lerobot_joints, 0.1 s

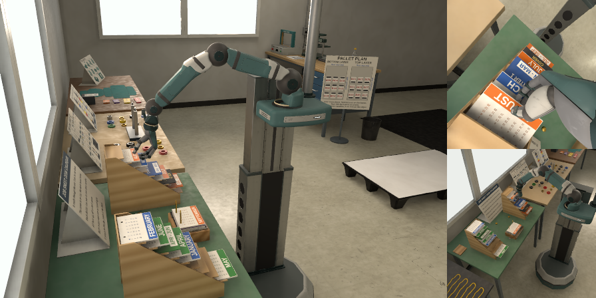R joints 102 64 72 32 172, -88 -664 1069, -7 -75 -66, 2 66 -75, 14, tips 15 32 124, 21 61 125, 4 61 125. Torso joints 918. Base. Camera 1512 -822 1750, -87 31 -38, 33 94 2
{"j1.pos": 101.8, "j2.pos": 63.7, "j3.pos": 71.8, "j4.pos": 32.4, "j5.pos": 171.7, "grip.pos": 15, "thumb_x.pos": 15.0, "thumb_y.pos": 31.9, "thumb_z.pos": 124.5, "index_x.pos": 21.0, "index_y.pos": 61.0, "index_z.pos": 124.8, "middle_x.pos": 3.7, "middle_y.pos": 61.3, "middle_z.pos": 124.8, "t1.pos": 917.8, "forward.pos": 0.0, "left.pos": 0.0, "turn_left.pos": 0.0}

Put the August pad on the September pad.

{"j1.pos": 101.5, "j2.pos": 65.4, "j3.pos": 68.3, "j4.pos": 34.2, "j5.pos": 171.8, "grip.pos": 14, "thumb_x.pos": 15.2, "thumb_y.pos": 31.9, "thumb_z.pos": 124.5, "index_x.pos": 21.0, "index_y.pos": 60.6, "index_z.pos": 124.8, "middle_x.pos": 3.7, "middle_y.pos": 60.9, "middle_z.pos": 124.8, "t1.pos": 917.8, "forward.pos": 0.0, "left.pos": 0.0, "turn_left.pos": 0.0}
